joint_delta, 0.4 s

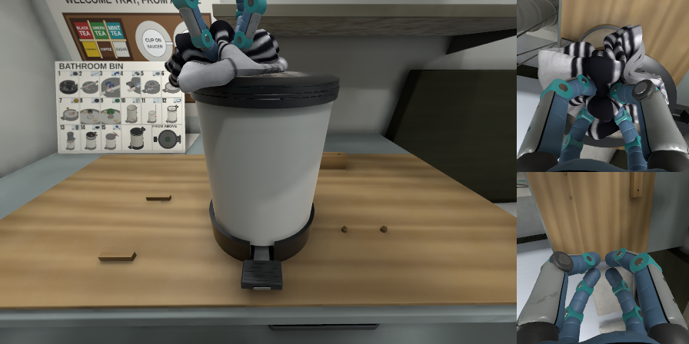R joints 89 70 -48 110 102 -107 113, 424 -267 387, 20 1 -98, 63 -77 12, 13, tips 0 -13 123, 13 0 123, 0 13 123, -13 0 123. L joints 113 37 -87 98 -65 80 140, 397 37 280, 1 0 -100, 51 86 1, 8, tips 0 11 121, 13 0 120, 0 -11 121, -15 0 121. Torso joints 516. Base. Head 0 32. Camera 166 0 272, 85 0 -52, 0 -100 0

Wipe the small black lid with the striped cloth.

R500500500499500500499501t500499500i500500500m500500500r500500500 L521414510455510495541492t500470474i462500463m500538461r538500462
